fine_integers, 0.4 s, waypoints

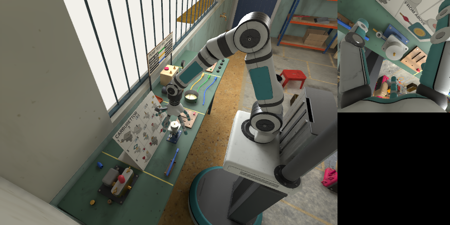R 481 -5 150, -3 4 -100, -30 -95 -3, 158, tips 0 -90 147, 111 -36 131, 52 72 147, -52 72 147, -112 -36 130. Base. Camera 236 612 935, 28 -62 -73, -91 -40 -1
48082,-514,14977,-30728,4763,506,15810,0,-8954,14654,11050,-3584,13096,5224,7198,14676,-5250,7228,14694,-11188,-3644,12990,0,0,0

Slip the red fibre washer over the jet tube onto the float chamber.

48079,-520,15393,-30727,4762,505,15022,0,-8009,14634,11302,-3674,12879,4822,6668,14668,-4869,6754,14686,-11280,-3615,12944,1,2,0
